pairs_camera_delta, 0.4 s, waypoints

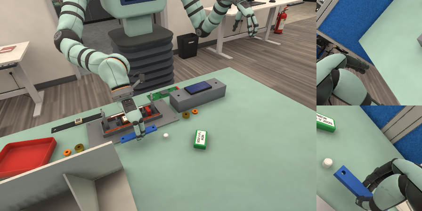R -60 82 555, 9 79 61, 39 54 -75, 17, tips 13 24 104, 18 54 105, 4 54 105. L 359 -315 762, 9 79 60, -40 -53 75, 81, tips 13 10 103, 18 -89 104, 3 -90 105. Base. Camera 1293, -9 -79 -60

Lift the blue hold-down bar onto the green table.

R: position x=+9 y=+40 z=+11 rotation rx=-1.0 ry=-0.4 rz=-0.5 grip=-14 thumb thumb_x=+2 thumb_y=+16 thumb_z=-5 index index_x=-1 index_y=-11 index_z=-3 middle middle_x=+0 middle_y=-6 middle_z=-2 | L: position x=-1 y=+0 z=+0 rotation rx=-0.1 ry=+0.0 rz=+0.0 | base forward=+0 left=+1 turn_left=+0.0
